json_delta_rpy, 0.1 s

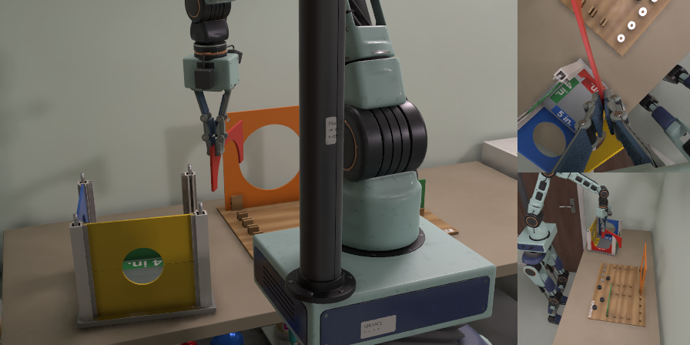R 494 105 287, 2 -1 -100, -59 -81 0, 4. Base. Camera -786 460 696, 89 -31 -33, -34 -94 -2

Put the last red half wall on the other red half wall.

{"arm": {"position": {"x": -19.6, "y": 12.9, "z": 9.7}, "rotation": {"roll": 0.0, "pitch": -0.2, "yaw": 5.5}, "grip": 0.00}}
